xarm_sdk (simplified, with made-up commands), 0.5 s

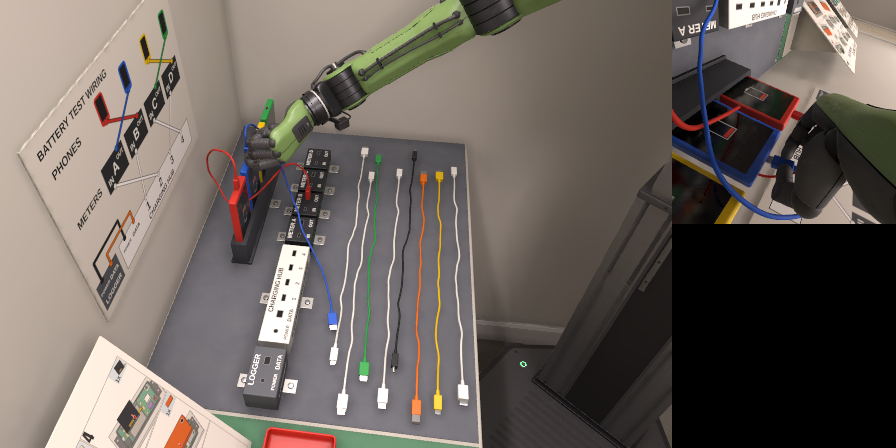R 414 -672 173, 59 -74 -33, 75 65 -10, 2, tips 16 34 107, 19 57 109, 7 45 63, -10 44 55. Base. Camera 840 26 824, -47 -50 -73, -73 69 0
arm.set_servo_cartesian([414.1, -672.2, 172.7, -162.9, 69.9, 146.9])
arm.set_gripper_position(18)
arm.move_thumb(16.1, 33.9, 106.6)
arm.move_index(18.6, 56.6, 109.2)
arm.move_middle(6.6, 45.4, 62.7)
arm.move_ring(-9.9, 43.6, 55.4)
base.move(0.0, 0.0, 0.0)

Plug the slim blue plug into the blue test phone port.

arm.set_servo_cartesian([414.9, -671.7, 170.2, -162.6, 70.1, 146.9])
arm.set_gripper_position(0)
arm.move_thumb(20.2, 49.9, 97.8)
arm.move_index(21.3, 41.6, 98.2)
arm.move_middle(6.6, 45.4, 62.8)
base.move(0.2, 0.0, 0.0)
